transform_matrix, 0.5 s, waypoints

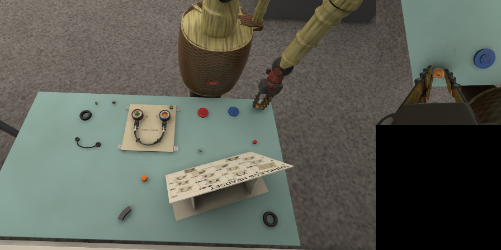R 262 260 30, 0 0 -100, 0 -100 0, 32. Base. Camera 851 -122 887, -47 1 -88, -3 100 2
matrix: 1.000 0.004 -0.001 0.262 0.004 -1.000 0.000 0.260 -0.001 0.000 -1.000 0.030; gripper: 0.032
base: 0.000 0.000 0.000

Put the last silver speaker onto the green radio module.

matrix: 1.000 -0.002 -0.002 0.270 -0.002 -1.000 0.007 0.205 -0.002 -0.007 -1.000 0.086; gripper: 0.022
base: 0.001 0.000 0.000
